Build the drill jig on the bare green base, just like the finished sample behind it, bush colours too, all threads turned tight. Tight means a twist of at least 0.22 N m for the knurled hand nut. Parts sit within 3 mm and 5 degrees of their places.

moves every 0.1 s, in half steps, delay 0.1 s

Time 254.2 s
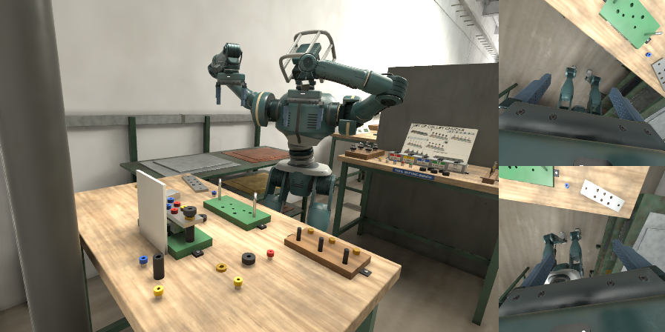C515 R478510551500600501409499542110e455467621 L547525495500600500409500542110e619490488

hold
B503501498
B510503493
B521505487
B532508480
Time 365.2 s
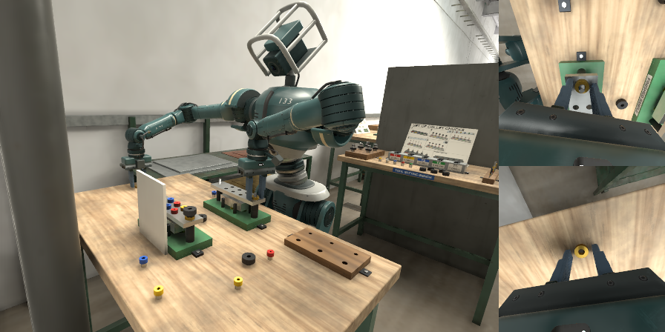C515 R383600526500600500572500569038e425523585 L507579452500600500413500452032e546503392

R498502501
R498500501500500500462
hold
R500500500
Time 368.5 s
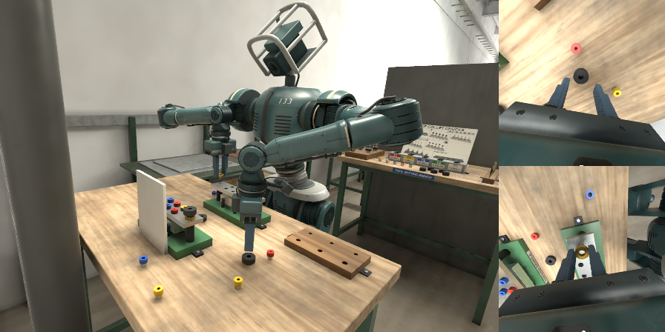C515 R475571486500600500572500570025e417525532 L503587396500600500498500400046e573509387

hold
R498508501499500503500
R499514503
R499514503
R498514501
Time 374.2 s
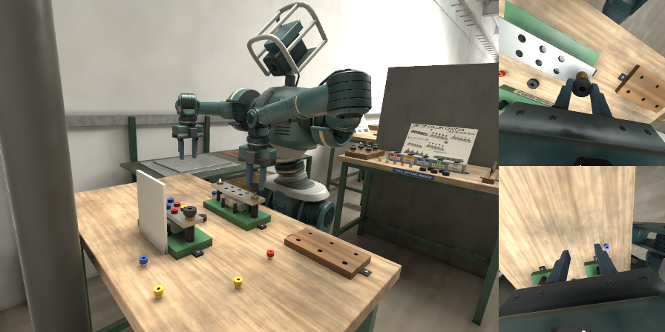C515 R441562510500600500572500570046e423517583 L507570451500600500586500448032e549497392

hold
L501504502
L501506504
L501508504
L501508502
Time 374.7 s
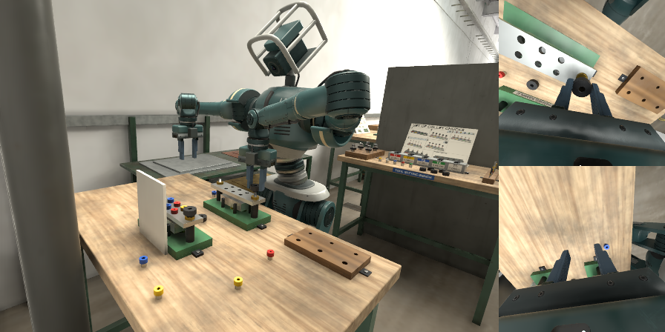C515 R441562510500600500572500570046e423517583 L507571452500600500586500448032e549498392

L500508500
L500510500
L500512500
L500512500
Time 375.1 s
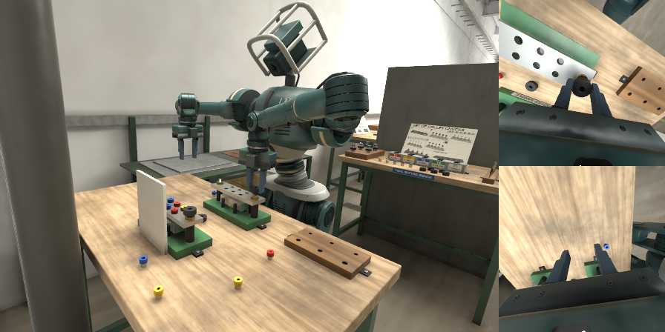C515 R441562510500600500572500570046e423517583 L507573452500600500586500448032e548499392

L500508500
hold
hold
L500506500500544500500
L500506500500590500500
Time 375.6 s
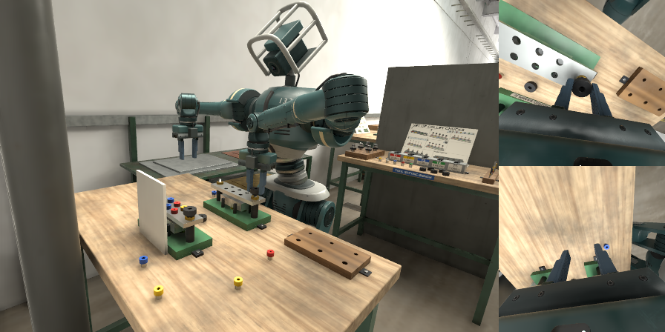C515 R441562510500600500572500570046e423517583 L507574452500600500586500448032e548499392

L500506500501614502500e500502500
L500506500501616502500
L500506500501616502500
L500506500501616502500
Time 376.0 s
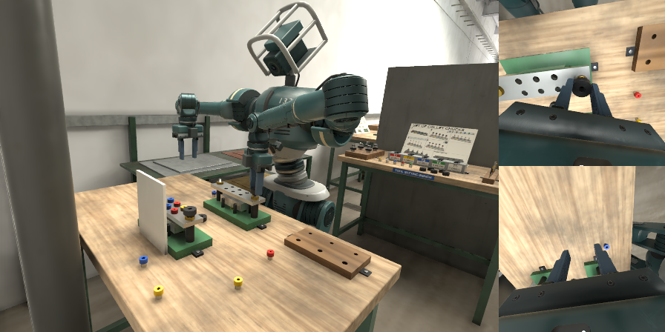C515 R441562510500600500572500570046e423517583 L507574452500600500530500405032e548499392

L500506500500616500500e499502498
L500506500500616500500
L500506500500616500500
L500506500502616499500e500502500
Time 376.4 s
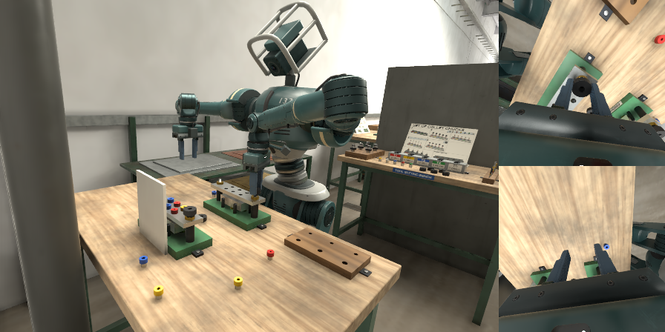C515 R441562510500600500572500570046e423517583 L507574452500600499451500413032e548500392

L500506500502616499500
L500506500500616500500
L500506500500616500500
L500506500502616499500e500502500
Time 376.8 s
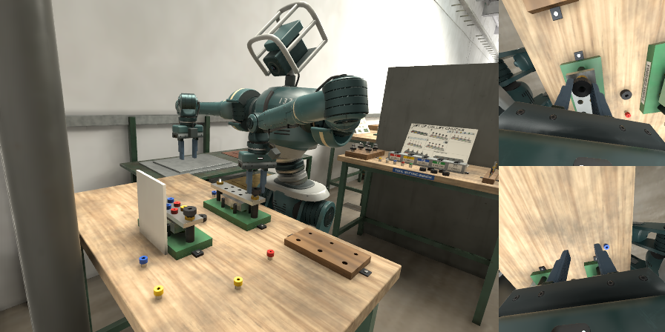C515 R441562510500600500572500570046e423517583 L507574452500600500403500477032e548500392

L500506500502614499500
L500506500500616500500
L500506500500616500500e499502498
L500506500500616500500
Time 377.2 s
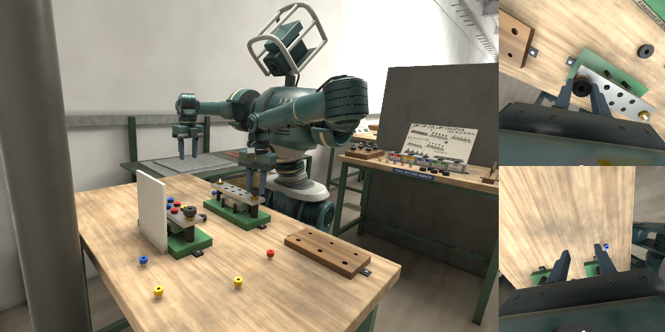C515 R441562510500600500572500570046e423517583 L507574452500600500417500556032e548501392

L500506500500616500500
L500506500500616500500
L500506500500616500500e498498501
L500506500500616500500
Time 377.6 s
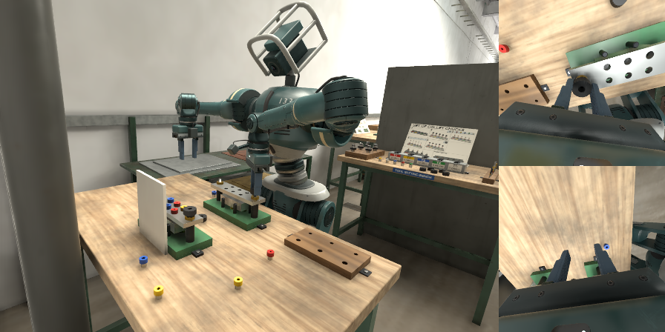C515 R441562510500600500572500570046e423517583 L507574452500600500485500599032e548501392

L500506500500616500500
L500506500500608500500
L500506500500570500500
hold
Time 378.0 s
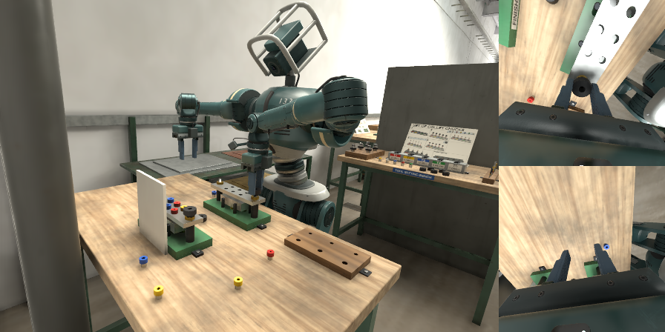C515 R441562510500600500572500570046e423517583 L507574452500600500562500579032e547501392

hold
hold
L500506500502502499510
L500506500502502499509
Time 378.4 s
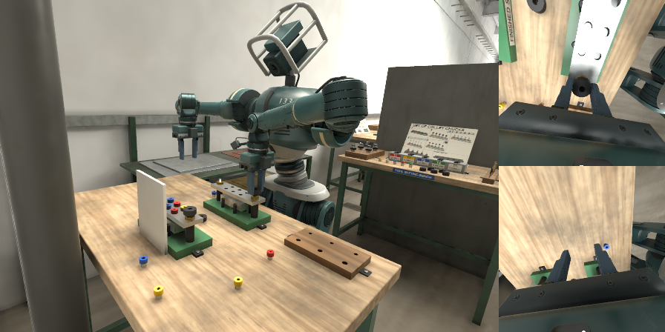C515 R441562510500600500572500570046e423517583 L507574452500600499570500571032e547501392

L499504498500500500500
hold
L500498500500476500500
L500498500500432500500e499492503
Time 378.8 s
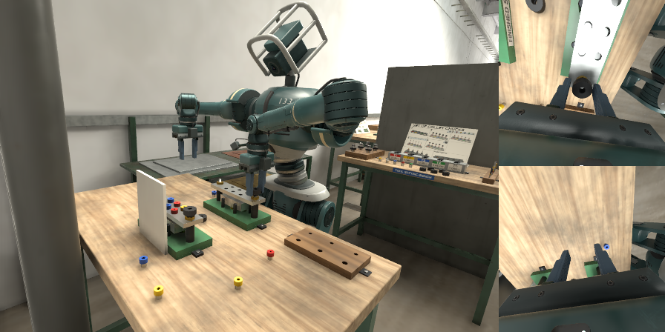C515 R441562510500600500572500570046e423517583 L507575452500600500571500571041e548502392

L500500500500398500500
L500500500500388500500
L500500500500386500500
L499500498500386500500e502496499
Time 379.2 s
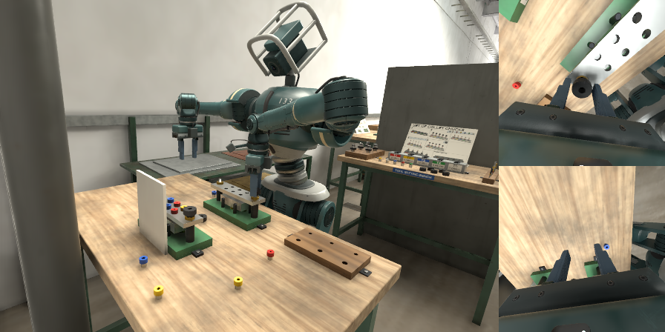C515 R441562510500600500572500570046e423517583 L507575452500600500516500599041e548501392

L500500500500386500500
L500500500500386500500
L502500499500386500500e502498499
L502500499500386500500
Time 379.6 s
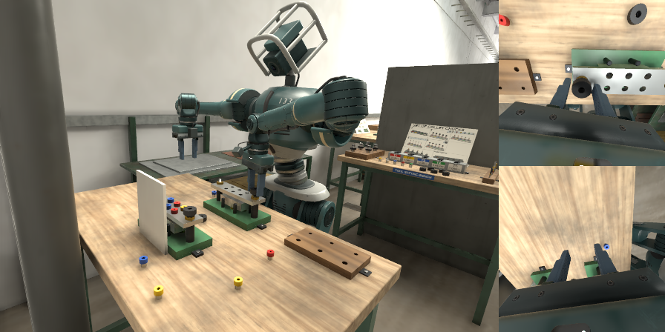C515 R441562510500600500572500570046e423517583 L507575452500600500438500579041e548501392

L500498500500386500500
L500500500502388499500e501496502
L500500500502386499500
L500500500500386500500
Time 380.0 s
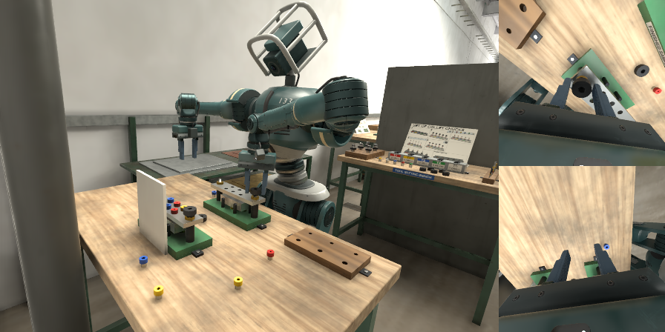C515 R441562510500600500572500570046e423517583 L507574451500600500400500509041e548500392

L501500502500386500500
L501500502500386500500e500494500
L500500500499386498500
L500498500499386498500
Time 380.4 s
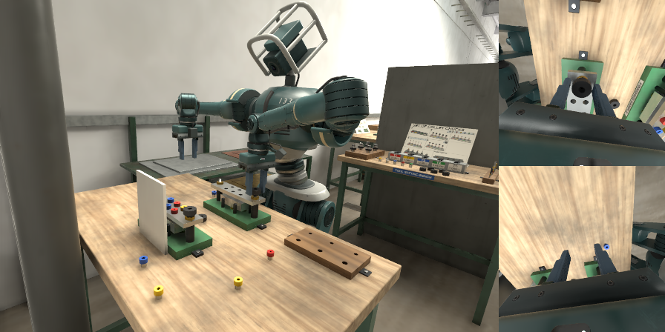C515 R441562510500600500572500570046e423517583 L507574452500600500426500433041e548500392

L500500500500386500500
L500500500500386500500e502496499
L500500500500386500500
L500498500500386500500
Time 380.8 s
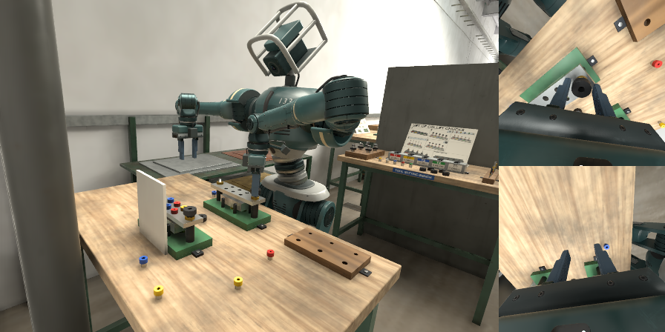C515 R441562510500600500572500570046e423517583 L507574451500600500499500400041e548500392

L500500500500386500500e499498503
L500500500500386500500
L499500503499386498500
L500500500499386498500e498494501
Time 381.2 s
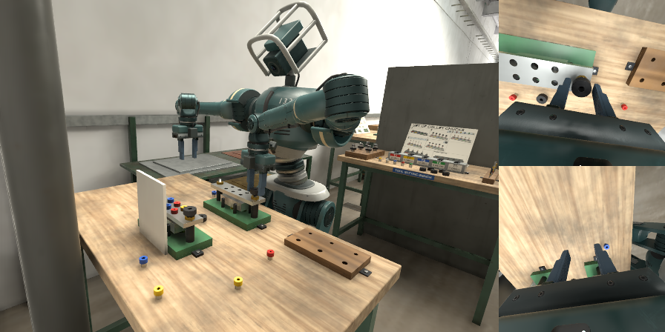C515 R441562510500600500572500570046e423517583 L507574452500600500573501431041e548499392

L500500500500388500500
L500498500500386500500
L500500500500410500500
L500500500499454498500
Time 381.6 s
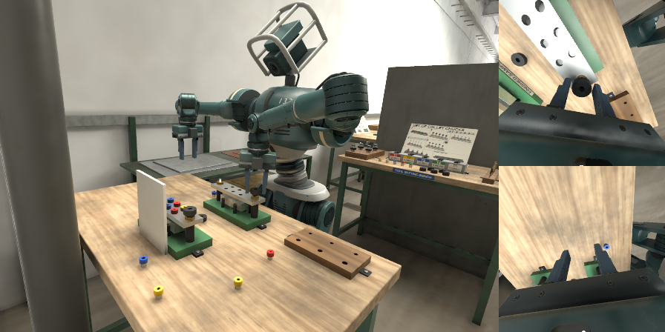C515 R441562510500600500572500570046e423517583 L507574452500600500600500506041e548499392

L500500500
L498500501500500500500
L500500500500500500460
L500500500
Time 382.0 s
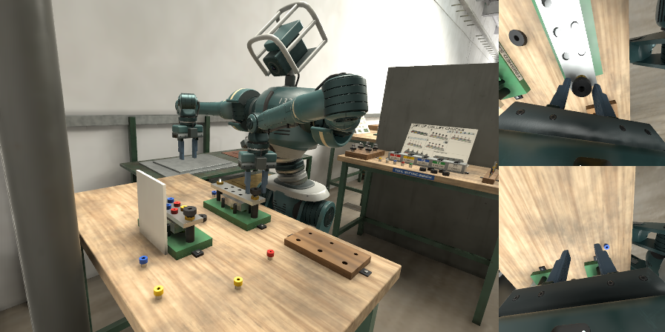C515 R441562510500600500572500570046e423517583 L507574452500600500596500526041e547499392

hold
hold
hold
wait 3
L500500500501546502500e501498502
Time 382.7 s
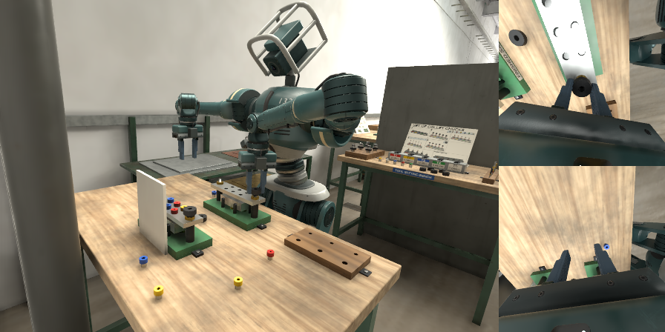C515 R441562510500600500572500570046e423517583 L507574452500600500596500527032e547499392

L500500500501592502500
L500500500500614500500
L500500500501614502500e501498502
L500500500501614502500
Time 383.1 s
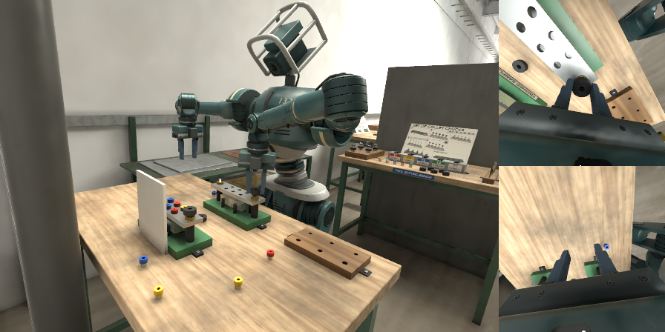C515 R441562510500600500572500570046e423517583 L507574452500600500597500475032e547499392

L500500500501614502500
L500500500501614502500
L500500500501614502500
L500500500501614502500e504496499
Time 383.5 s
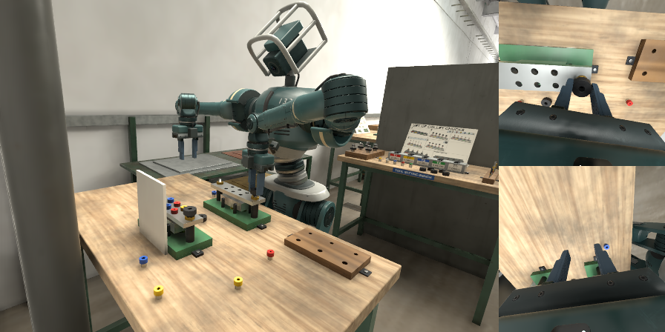C515 R441562510500600500572500570046e423517583 L507574452500600500547500412032e547500392

L500500500501614502500
L500500500502614499500
L500500500502614499500
L500500500502614499500e502498499
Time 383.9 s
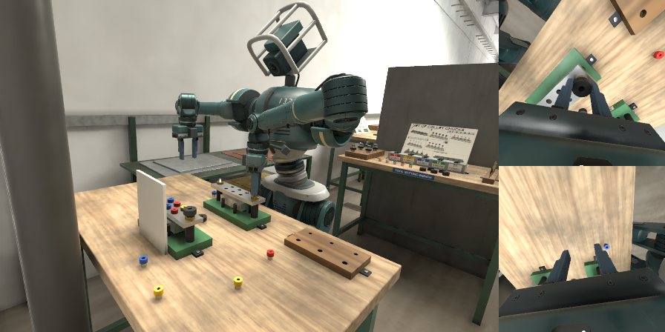C515 R441562510500600500572500570046e423517583 L507574452500600499468500405032e547500392

L500500500502614499500
L500500500502614499500
L499500498502614499500
L499500498502616499500e504500499
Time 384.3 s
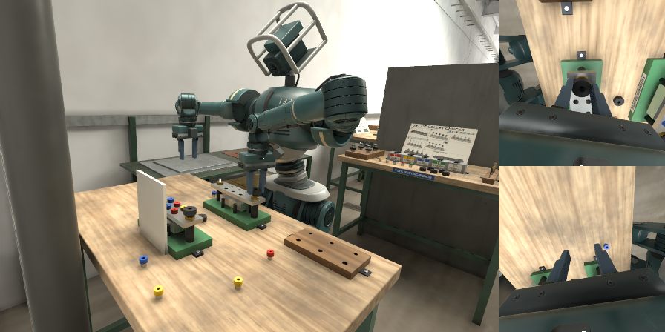C515 R441562510500600500572500570046e423517583 L507574452500600499409500459032e547500392

L499500498502614499500
L499500498500614500500
L499500498500614500500
L499500498500614500500e500498500
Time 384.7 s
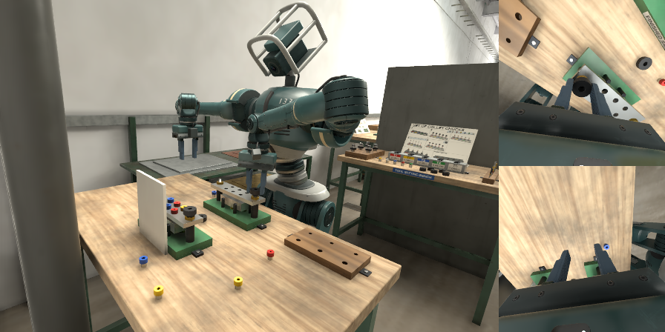C515 R441562510500600500572500570046e423517583 L507574452500600500408500540032e548501392

L499500498500614500500
L500500500500614500500
L500500500500614500500
L500500500500614500500e500496500
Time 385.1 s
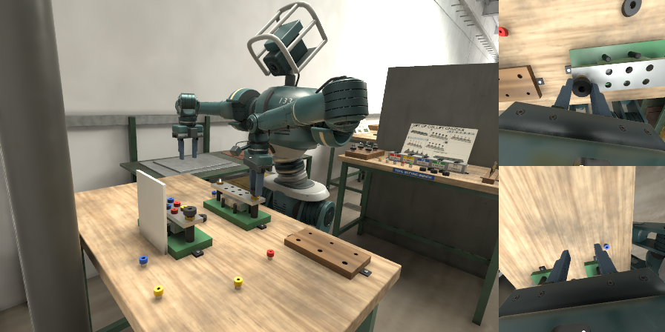C515 R441562510500600500572500570046e423517583 L507574452500600500467500594032e548501392

L500500500500614500500
L500500500500614500500
L500500500500608500500
L500500500500568500500
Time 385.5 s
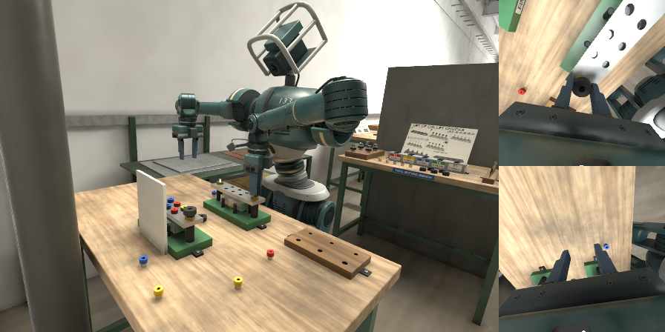C515 R441562510500600500572500570046e423517583 L507574452500600500547500588032e548501392

L500500500500526500500
hold
hold
L500500500500500500510
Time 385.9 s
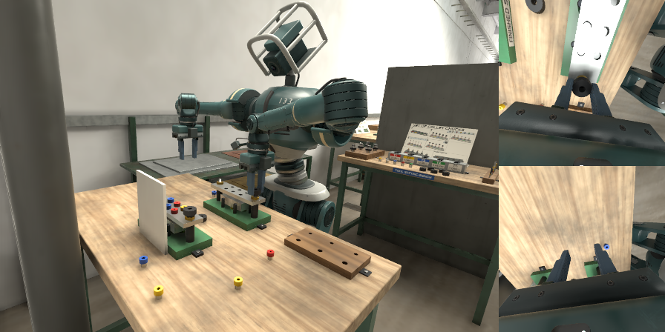C515 R441562510500600500572500570046e423517583 L507574452500600500571500570032e548502392

L500500500500500500509
hold
hold
L500500500500492500500
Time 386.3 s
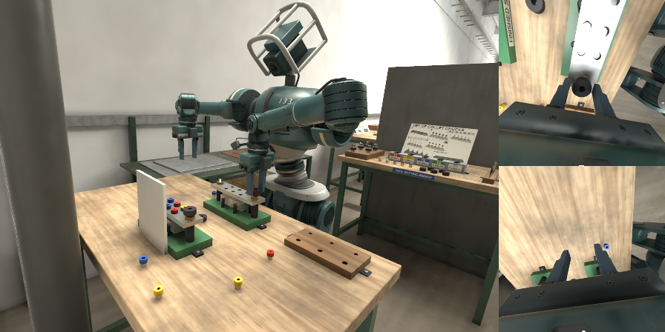C515 R441562510500600500572500570046e423517583 L507574452500600500571500570041e548502392

L500500500500454500500e499490503
L500500500500414500500
L500500500500392500500
L500500500500386500500
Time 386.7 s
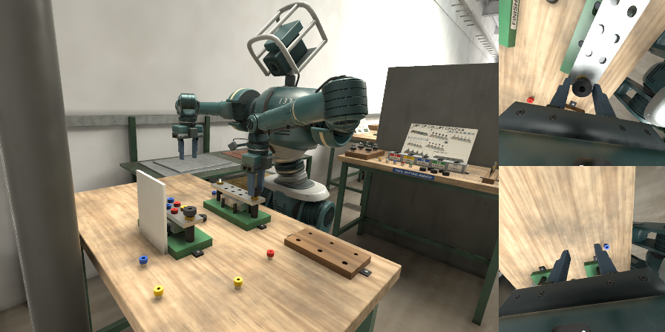C515 R441562510500600500572500570046e423517583 L507574452500600500546500589041e547501392

L499500498500386500500e502498499
L499500498500386500500
L500500500500386500500
L500500500500386500500e500498500
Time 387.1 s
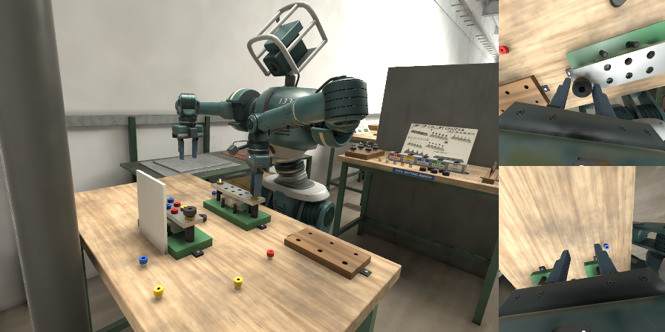C515 R441562510500600500572500570046e423517583 L507574451500600500466500594041e548501392

L502500499500386500500
L502500499500386500500
L500500500500386500500e500498500
L500500500500386500500
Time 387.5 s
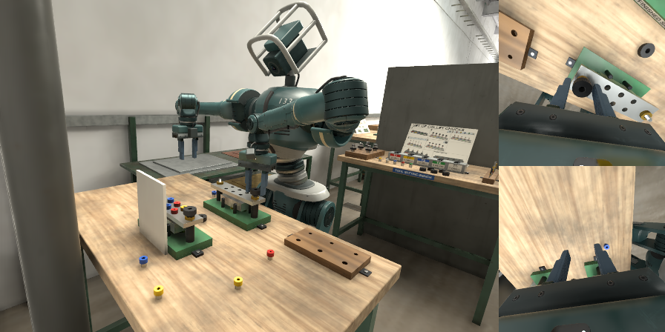C515 R441562510500600500572500570046e423517583 L507574451500600500408500539041e548501392

L500500500500386500500
L501500502500386500500e500498500
L500500500500384500500
L500500500500386500500
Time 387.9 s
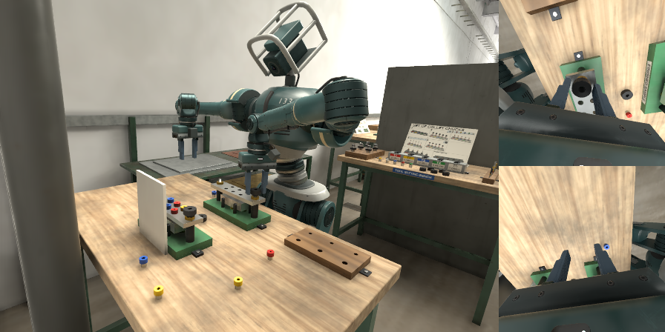C515 R441562510500600500572500570046e423517583 L507574451500600500409500459041e548501392

L500500500500386500500e500496500
L500500500500386500500
L501500502500386500500
L501500502500386500500e500498500
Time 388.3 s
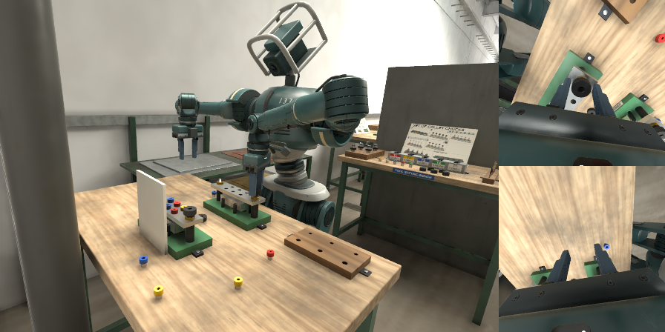C515 R441562510500600500572500570046e423517583 L507574451500600500468500405041e548500392

L500500500500386500500
L500500500500386500500
L500500500500386500500e499494503
L500500500500386500500
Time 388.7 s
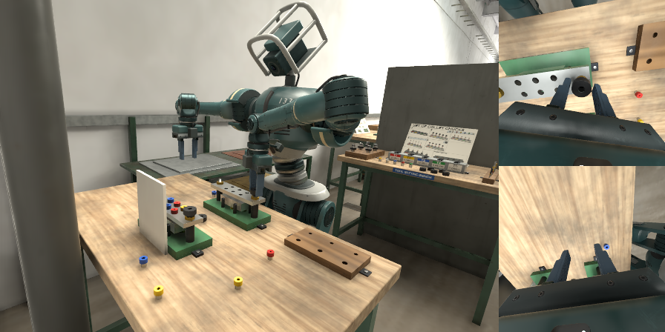C515 R441562510500600500572500570046e423517583 L507574452500600500548500412041e548500392

L498500501499386498500
L498500501499386498500
L500500500500386500500e500498500
L500500500500392500500
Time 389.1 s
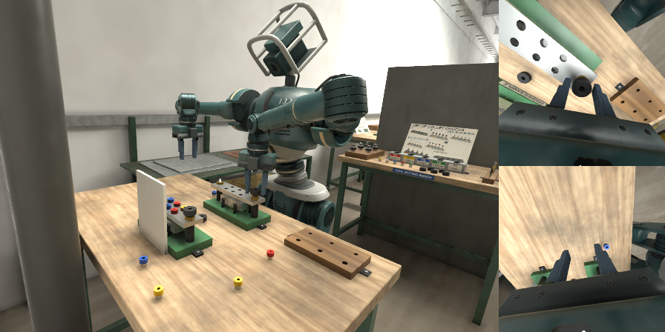C515 R441562510500600500572500570046e423517583 L507574452500600500597500476041e547500392

L500500500500432500500
L500500500500474500500
hold
L500500500500500500460
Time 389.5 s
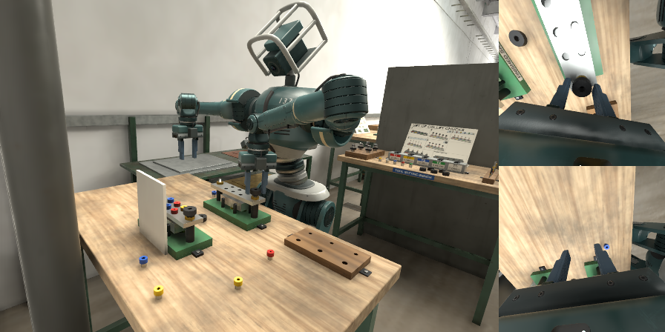C515 R441562510500600500572500570046e423517583 L507574452500600500596500526041e548500392

hold
hold
hold
hold
